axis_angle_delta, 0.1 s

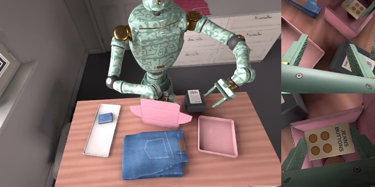R 528 -31 118, 24 52 -82, 90 -44 -1, 77. L 593 167 236, 6 -67 -74, -100 -9 1, 71. Base. Camera 1026 -255 1038, -59 5 -81, 20 97 -9

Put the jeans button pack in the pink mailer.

right position: -0.1 -0.1 -2.1; rotation: 0.01 0.80 -0.61 0.1; gripper: 7.5
left position: 0.0 0.0 0.0
base: 0.0 0.0 0.0
